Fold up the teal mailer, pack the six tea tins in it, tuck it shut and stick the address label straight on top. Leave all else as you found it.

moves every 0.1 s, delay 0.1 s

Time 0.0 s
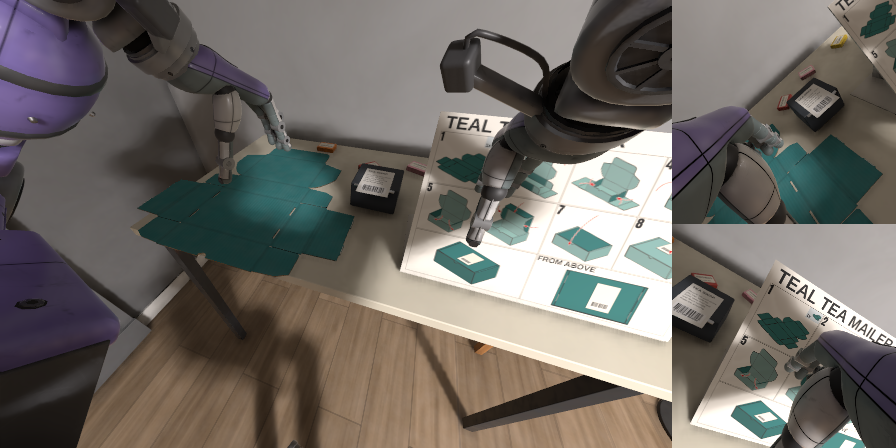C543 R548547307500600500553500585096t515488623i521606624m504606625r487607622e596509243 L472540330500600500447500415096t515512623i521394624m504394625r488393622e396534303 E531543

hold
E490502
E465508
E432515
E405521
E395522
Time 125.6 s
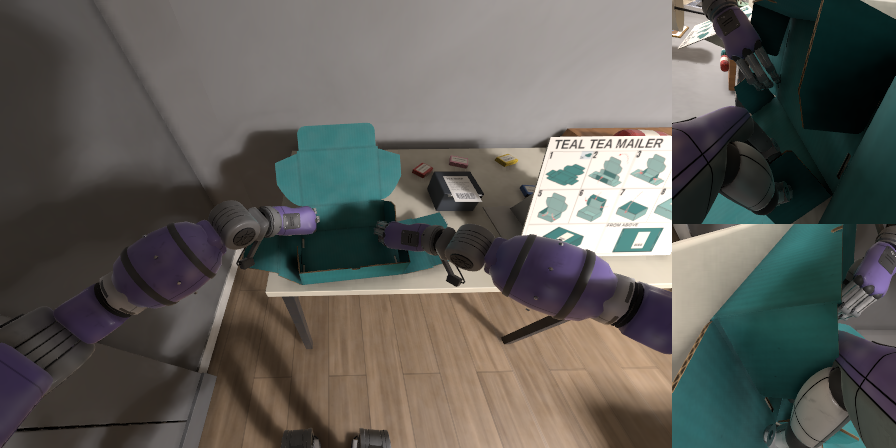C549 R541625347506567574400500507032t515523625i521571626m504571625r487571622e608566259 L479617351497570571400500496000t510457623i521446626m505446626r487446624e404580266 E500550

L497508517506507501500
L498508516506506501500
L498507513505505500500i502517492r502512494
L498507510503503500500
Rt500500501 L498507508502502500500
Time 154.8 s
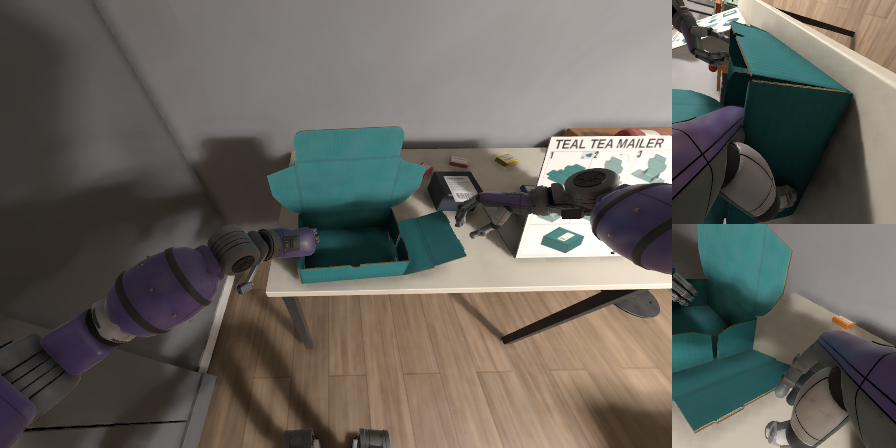C550 R586612341462591485439487578026t515527624i521567625m504567625r487568622e613554261 L478624339494574567400497494004t513462623i522443625m504443623r487443621e402583258 E500550

hold
hold
R499511498500501500500
R498521496500502500500
R495522496 Li499515493
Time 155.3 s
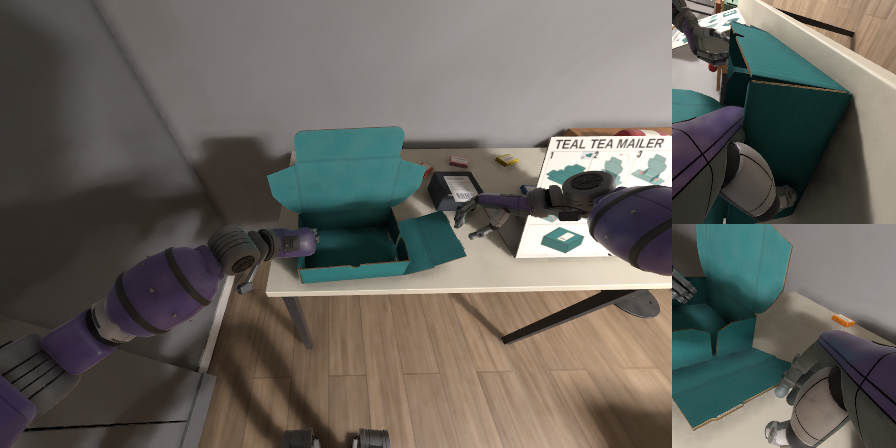C550 R585615341462591486440487579026t515527624i521567625m504567625r487568622e613554261 L478624339494574567400497494004t513462623i522443625m504443623r487443621e402583258 E500550

R492514498
R490501499501498500500
R489490500503496500500t500498500i500502500m500502500r500502500
R489483500505493500500
R487481499507490500500t500497500i500503500m500503500r500503500
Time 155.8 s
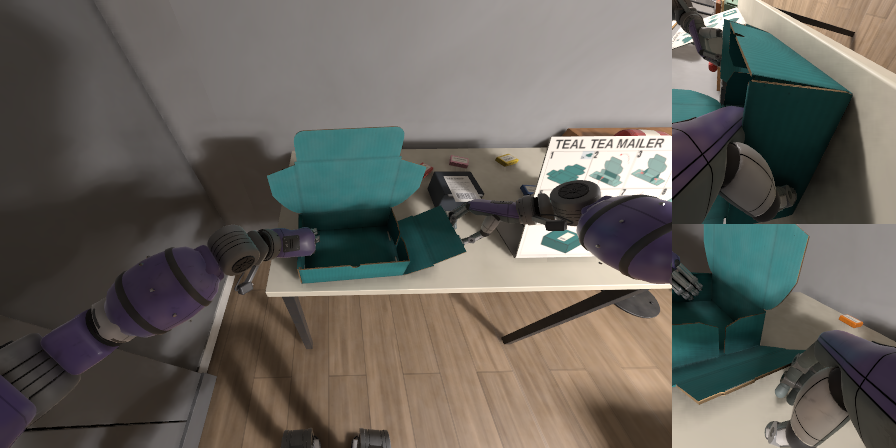C550 R581617340462592487438485577027t515526624i521568625m504568625r487568622e613556260 L478624339494574567400497494004t513462623i523443625m504443623r487443621e402583258 E500550

R483480499509486498500t500496500i500504500m500504500r500504500
R479481499510485496500m500503500r500503500e502491503
R476483500510483494500t500495500i500506500m500505500r500505500
R474486500511481493500t500497500i501504500m500502500r500502500
R473492500511481492500t500495500i501507500m500505500r500505500
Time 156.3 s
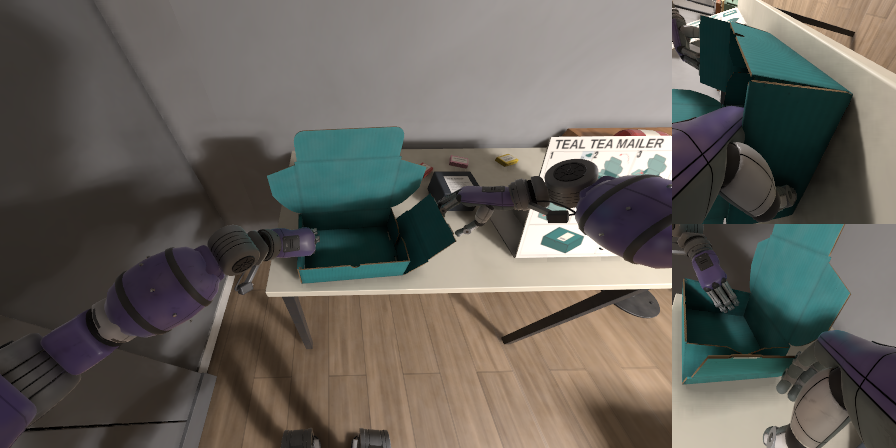C550 R571608340471596494419479554038t515521624i521574625m504574625r487574622e614553261 L478624339494574567400497494004t513462623i523443625m504443623r487443621e402583258 E500550

R472497501511481492500
R471499502509481491500i500505500
R471499502509481491500i500501500
R472498502509481491500i500498500
R476498502507483492500
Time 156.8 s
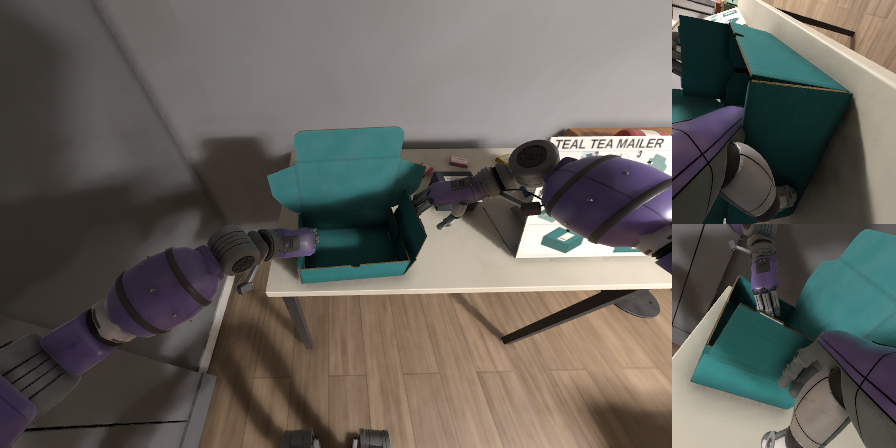C550 R557606341487599505403486519047t515517624i521580625m504577625r487578622e610553267 L478624339494574567400497494004t513462623i523443625m504443623r487443621e402583258 E500550

R485498502504490495500
R494500501m499500500
R500501500500499500500
R500501501
hold
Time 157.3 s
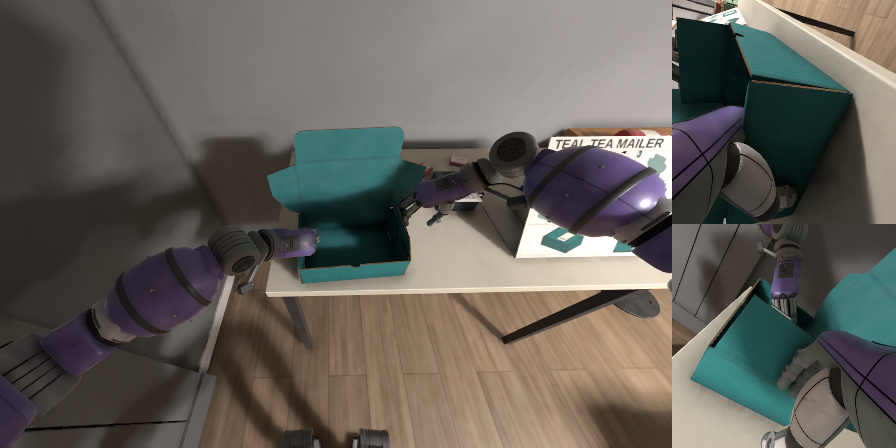C550 R552605341492599509401492506046t515517624i521578625m503577625r487578622e607553271 L478624339494574567400497494004t513462623i523443625m504443623r487443621e402583258 E500550

R498500501
R492497500502496497500m501501500
R484495499504492494500e495493509
R479494499504490494500m501503501
R476496500503490495500
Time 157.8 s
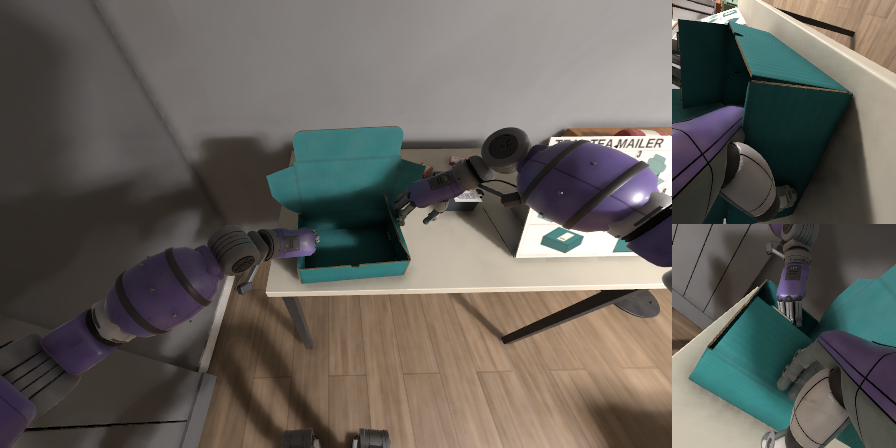C550 R548604341497599512400497499044t515517624i521578625m504574625r487578622e606553273 L478625339494574567400497494004t513462623i523443625m504443623r487443621e402583258 E500550

R478504500501493497500m500505501
R480512500501496499500m500505501
R485519499i499505501m500505501
R490523499t500502500i500504501m500499500r500498500 Lt504474488r501504498
R497524500t501504500i500500501
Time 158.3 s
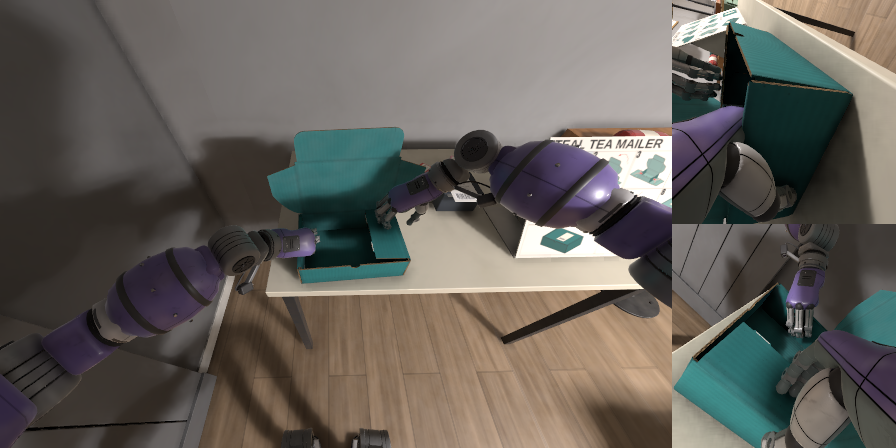C550 R539608341499599514400500490045t515517624i521573625m504580626r487578622e601554278 L478625340494574567400497494004t513462623i523443625m504443623r487443621e402583258 E500550

R501523500t501510499i500495500m500495499r500494500
R503519501t502519496i500488498m500493498
R503516501501500499500t501519496i500488498r500494500 L498506500
R503513501508500500500t500507499i500494499m500497500
R501512501515500501500t500503500i500495499m500497500r500494500
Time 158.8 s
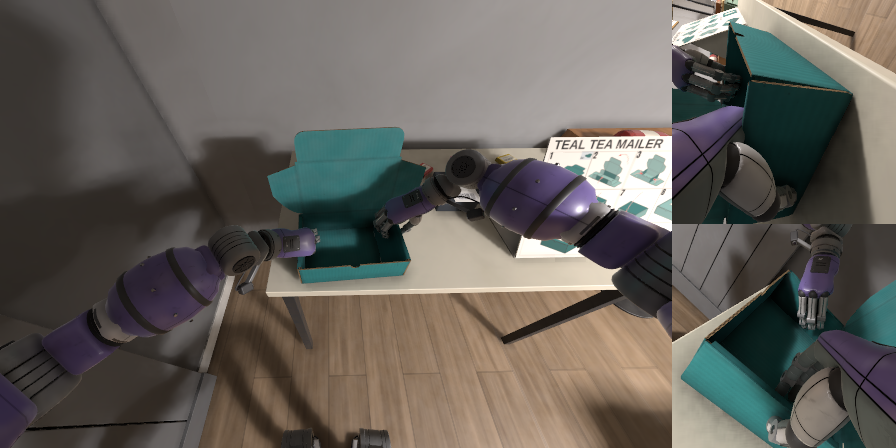C550 R540617341499599515400500490022t516531622i521567624m504571624r487571622e599558278 L478625340494574567400497494004t513462623i523443625m504443623r488443621e403583258 E500550

R500513501519500501500t500504499i500495499m500497500r500495500e516504481
R500512501520500501500t501507498i500494499m500496499r500495500
R500511502520500502500t501509498i500494499m500496500
R500512502521500502500t501510498i500493499m500497500r500498500
R501514503520500501500t501511497i499492499m500497500
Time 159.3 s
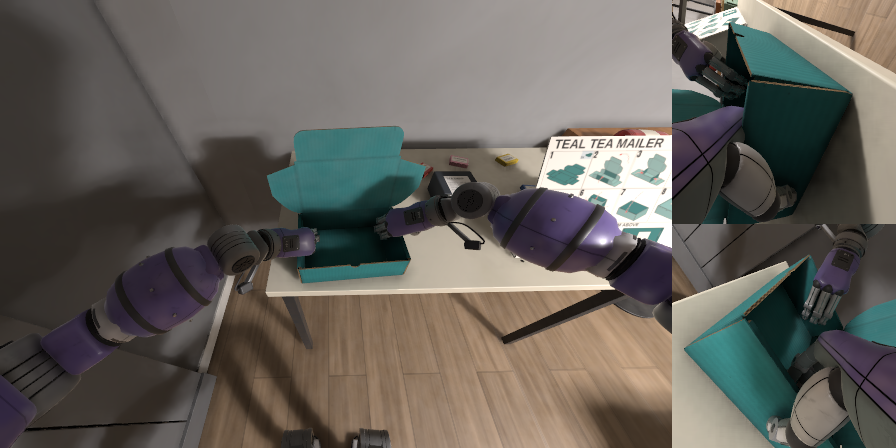C549 R539620343496588547400501490020t516531622i521565624m504567624r487564622e606560268 L478624340494574567400497494004t513462623i523443625m504443623r488443621e402583259 E500550

R501514503519500501500t501514496i499490498m500497499r500498500
R502511503512500501500t501515496
R503508503i500487497
R504507503t502516495i500486497
R505507503t502517494i500485496m500497499
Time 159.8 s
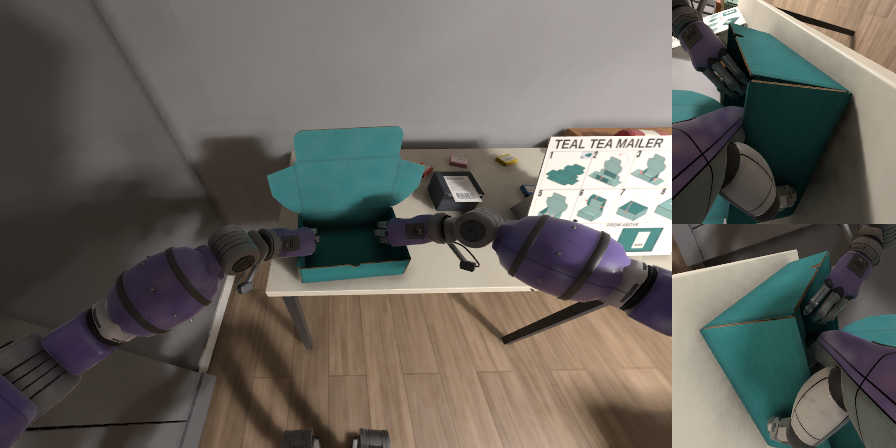C549 R539622344494576565400501490020t515531623i520567625m504565624r487562622e609563262 L478624340494574567400497494004t513462623i523443625m504443623r488443621e403583259 E500550

hold
Rt502518494i500483495m500496499
hold
R504507503500501498500t502520493i500482495m500495499
hold
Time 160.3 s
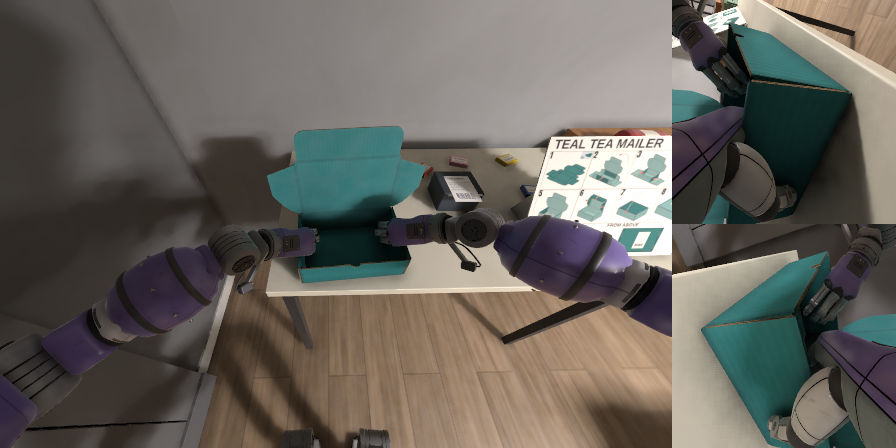C549 R540622344494576565400501490018t515533622i520567625m504565624r487562622e609563261 L478624340494574567400497494004t513462623i523443625m504443623r488443621e403583259 E500550

Rt503521492i500481494m500495498
Rt503522491i500480494
Lt505473487i497516493r500503499
hold
R503505503499499500500
R504503502499498501500
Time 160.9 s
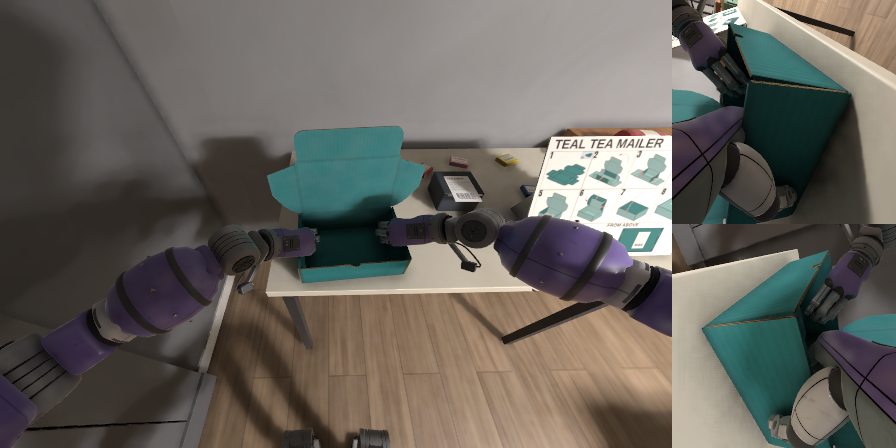C549 R540622344494575566400501490018t515533622i520567625m504565624r487562622e609563261 L478624340494574567400497494004t513462623i520443625m504443623r487443621e403583259 E500550

R504502502500497502500
R503500502500497502500
hold
R502500501
R502500501t502524490i500476492m501491497r500497500
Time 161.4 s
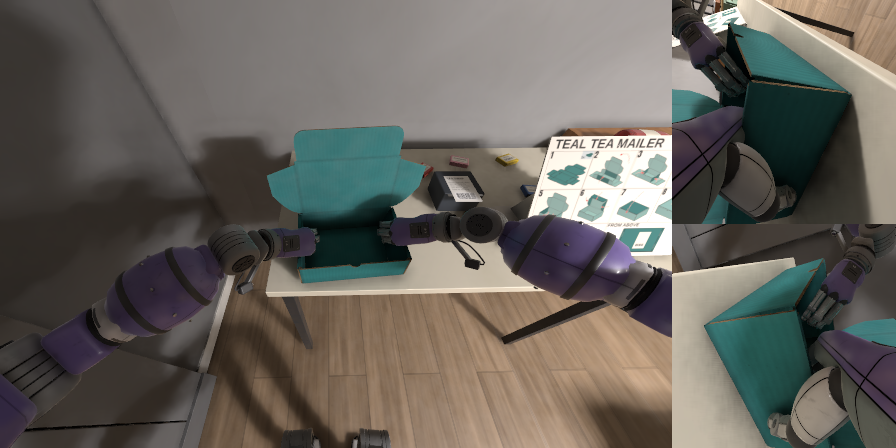C550 R540621343489576565401498486017t516534622i520568625m504565624r487562622e609563260 L478624339494574567400497494004t513462623i519443625m504443623r487443621e402583258 E500550

hold
hold
hold
Rt501524490i498477492r501495498
Rt500522491i498479493m500493497r501496498
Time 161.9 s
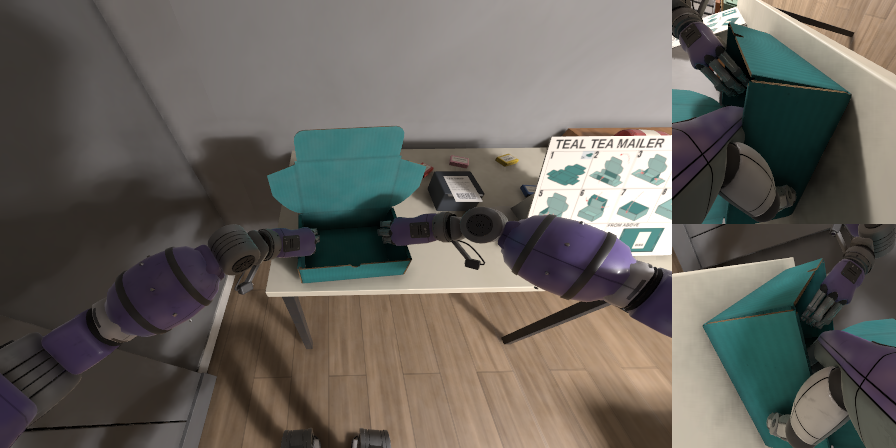C550 R540621343489575565401497486016t517534622i522567626m505563624r487560622e609563260 L478624339494574567400497494004t513462623i519443625m504443623r487443621e403583259 E500550

R501501502499501499500t500510497i499491498m500497499r500498499
R499501504497501498500t501500500i501501500m500501500r500501501
R497501505496502496500t500499500i501502500m500502500r500502501
R495503503495503496500t500499500i501503500m500502500r500503500
R494504502494503496500t500498500i500503500m500503500r500503500e495495511
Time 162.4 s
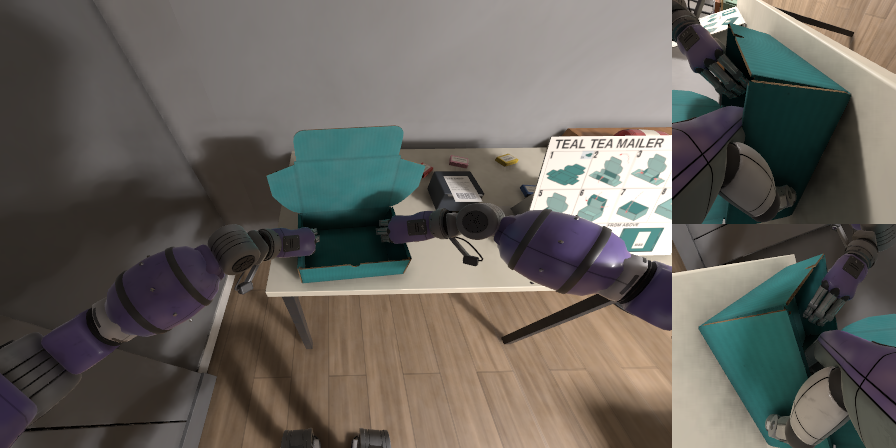C549 R540621344493578562401501488020t517531623i522568626m505565624r488561622e608563262 L478624339493574567400497494004t513462623i519443625m504443623r487443621e402583259 E500550

R494506501494503495500t500498500i500504500m500504500r500505500
R496508502494503495500t499494500i499504500m500507501r500510500
R497509501495503496500t498496501i499499499m499502501r500504500
R500506501496502497500i499499500m499497501r500494500 Lt505474488i501517493
R503503501498500500500t499499501m499496501r500495500
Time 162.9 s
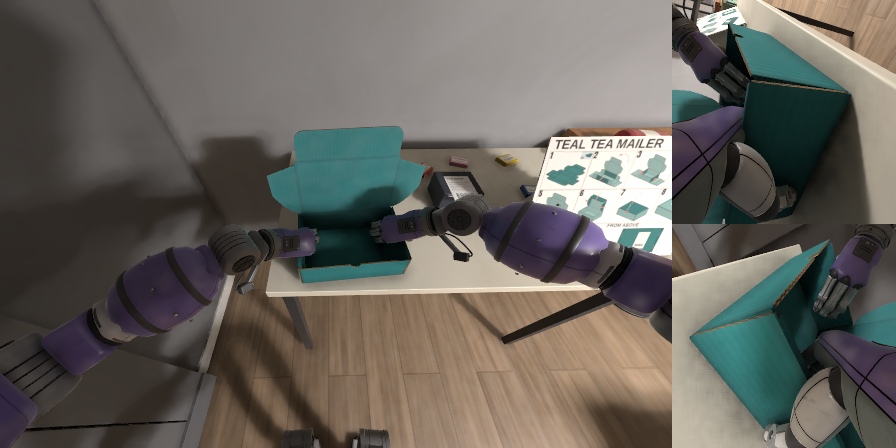C550 R538625344502584554400507493033t515523624i521573625m504570625r487569622e605562268 L478625339493574567400497494004t513462623i519443625m504443623r487443621e403583259 E500550

R505502501499498503500m500496500r500494500
R506501502500497504500t501509498i500495499m500499499r500502500 Li498516493
R506500502500496505500t502521494i500489497m501495497
R506500502500496506500t503531489i499483495m501492497
R506499502499497506500t503526490i499482495m501491497
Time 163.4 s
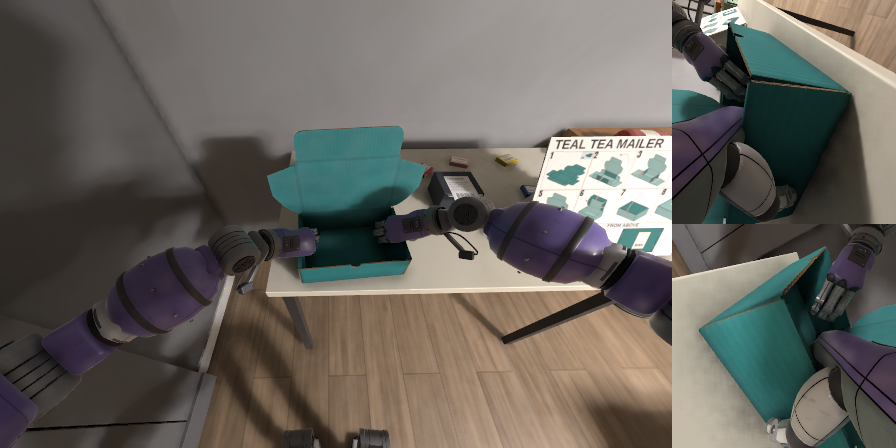C550 R540625344494585552401500488023t516531623i521571625m504568625r487565622e606562267 L478624339494574567400497494004t513462623i520443625m504443623r487443621e403583258 E500550

R505499501499497506500i499481495m500489497r501494498
R503499501500497505500t502518494r501493498
Rt502519493i500483495m500490497r501493498
Rt502517494i500488496m500493497
Rt502519492i500488496
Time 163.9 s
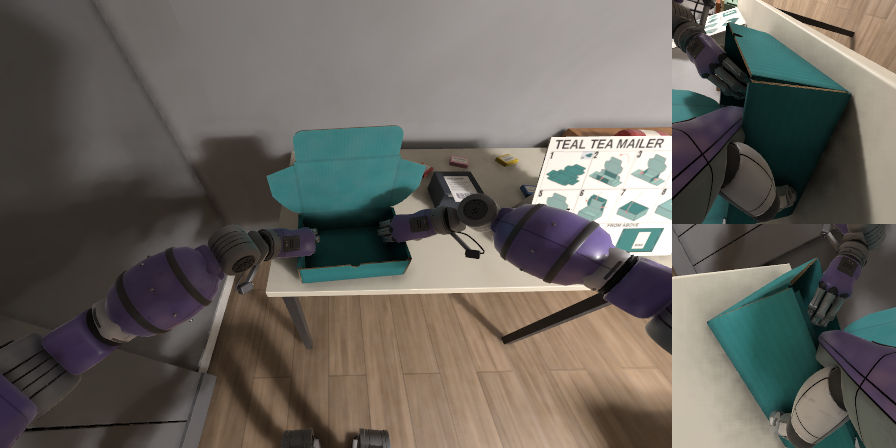C550 R541625345486585551402493484011t516537622i521564624m504563624r488561621e605564265 L478624339494574567400497494004t513462623i520443625m504443623r487443621e403583258 E500550

Rt502515494i499491497m500496498r500497499
Rt501511496i499494498m500497499r500498499
hold
R501500501500499502500t501514496i500491498m500494499r500497499
R502500501500497505500
R503501501499495507500t501516494i500489497m500493498
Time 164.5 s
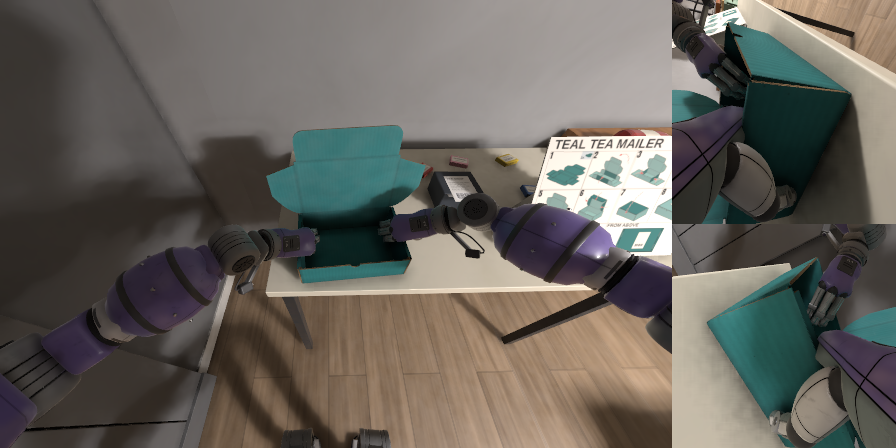C550 R541625345486585551402493484011t516537622i521564624m504563624r488561621e605564265 L478625339494574567400497494004t513462623i520443625m504443623r487443621e403583258 E500550

R504501501499495509500t501520492i499487496m501492497r500496499
R503500502500496507500t502522490i499485495m501491496
hold
R502499501t502524489i499485494m500490495r500495498
Rm500490496
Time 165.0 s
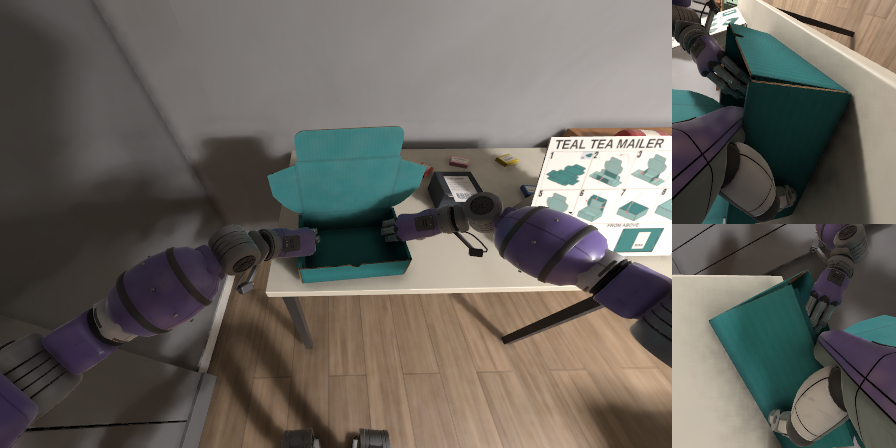C550 R541625345475584549404484478008t517538622i521562625m504561625r488560621e604567265 L478624339494574567400497494004t513462623i520443625m504443623r487443621e403583258 E500550

hold
Rt501524489
Rt501520492i500490497m500493497r500497499
R500499500501501499500t500508498i500496499m500497499r500499500
R499500500500503495500t500499500i500501500m500501500r500501500e504491502
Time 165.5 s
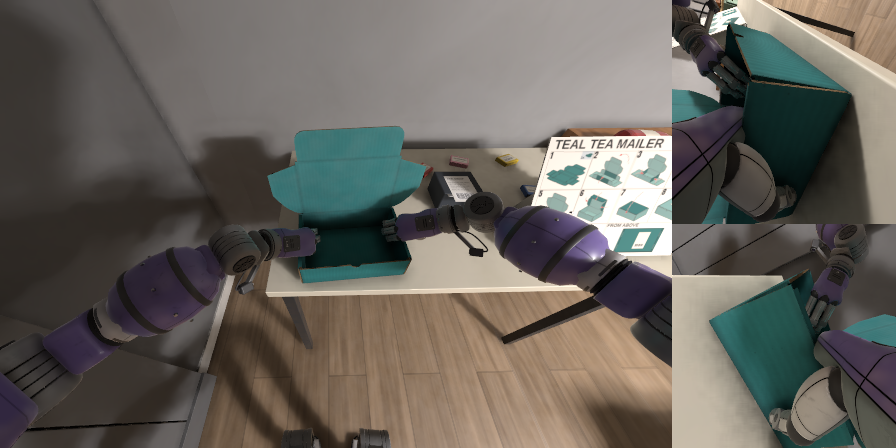C550 R542625345475584549404484479005t516539622i520560624m504559625r487559621e604567265 L478624339494574567400497494004t513462623i520443625m504443623r487443621e403583258 E500550

R497500498496505491500r500501500
R496499497492506489500t500498499i500501499m500502499r500502500 Lt504474488i500517493
R496499495488506488500t500498500i500502500m500502500r500502500
R497499494486505488500t501498500i500503500m500503500r500504500
R498500494484503489500t501498500i500502500 Li498516494
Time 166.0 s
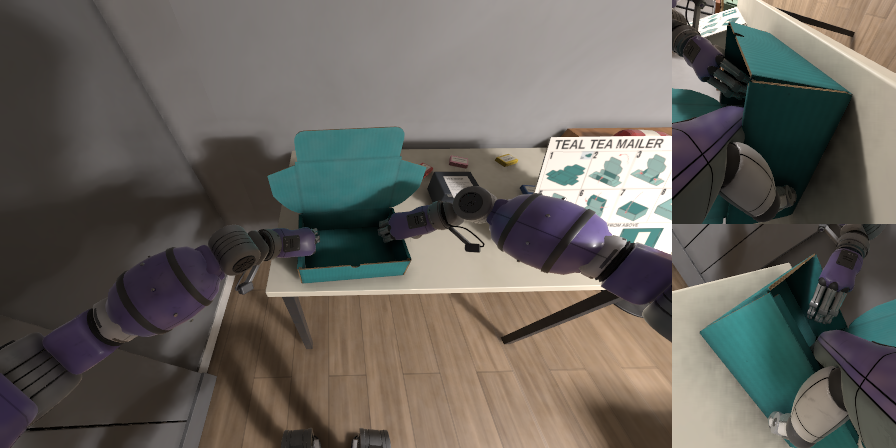C550 R541625344491590543401496487010t516536623i520561624m504561624r487561621e604561270 L478625339494574567400497494004t513462623i521443625m504443623r487443621e403583258 E500550

R498500494484502490500t499495501i501502501m500499500r500499501
R499500495487502494500i501499502m500496501r500496501
R499499496491501497500i500499501
R500499498495500499500t499498501i500496500m500496500r500494500
R500500500i500494500m500494500r500494500
